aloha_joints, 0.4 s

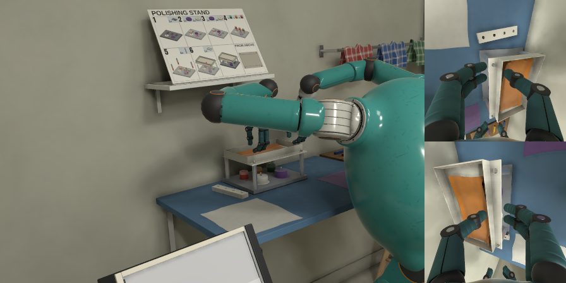R joints 121 46 -82 110 80 -82 -89, 504 -14 200, 41 1 -91, -91 -2 -41, 29, tips 0 -23 146, 12 23 147, -12 22 147. L joints 102 74 -65 124 -102 85 74, 502 183 203, 41 0 -91, 91 -1 41, 29, tips 0 24 146, 12 -23 147, -12 -23 147. Torso joints 426. Base. Camera -725 1092 558, 84 -50 -21, -52 -85 -7
[1.774, 1.283, -1.133, 2.157, -1.779, 1.489, 1.289, 0.23, 0.000, 0.024, 0.146, 0.012, -0.023, 0.147, -0.012, -0.023, 0.147, 2.113, 0.802, -1.438, 1.919, 1.390, -1.438, -1.550, 0.23, 0.000, -0.023, 0.146, 0.012, 0.023, 0.147, -0.012, 0.022, 0.147, 0.426, 0.000, 0.000, 0.000]

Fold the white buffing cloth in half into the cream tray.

[1.715, 1.494, -1.138, 2.206, -1.643, 1.420, 1.137, 0.23, 0.000, 0.023, 0.146, 0.012, -0.022, 0.147, -0.012, -0.022, 0.147, 2.122, 0.618, -1.413, 1.810, 1.479, -1.477, -1.493, 0.23, 0.000, -0.023, 0.146, 0.012, 0.023, 0.146, -0.012, 0.022, 0.147, 0.426, 0.000, 0.000, 0.000]
